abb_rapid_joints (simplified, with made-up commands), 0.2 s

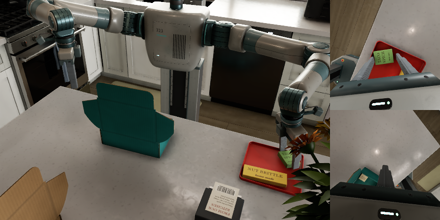R joints 116 44 -99 100 -70 96 -62, 589 -258 201, 0 0 -100, -89 -45 0, 0. L joints 99 70 -101 92 -95 96 -41, 553 580 32, -9 19 -98, 89 45 0, 83. Torso joints 677. Base. Camera 1457 385 808, -78 -24 -58, -30 95 1
T_ROB_R: MoveAbsJ [116.1,44.3,-99.3,100.0,-70.3,95.7,-61.5], v10, fine, tool0;
T_ROB_R: g_MoveTo 0.0;
T_ROB_L: MoveAbsJ [99.5,69.6,-101.2,92.4,-94.9,96.3,-40.9], v10, fine, tool0;
T_ROB_L: g_MoveTo 82.6;
Set_torso [676.6];
Set_base [0.0,0.0,0.0];

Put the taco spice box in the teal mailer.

T_ROB_L: MoveAbsJ [98.8,69.8,-101.3,92.7,-95.1,95.4,-40.7], v40, fine, tool0;
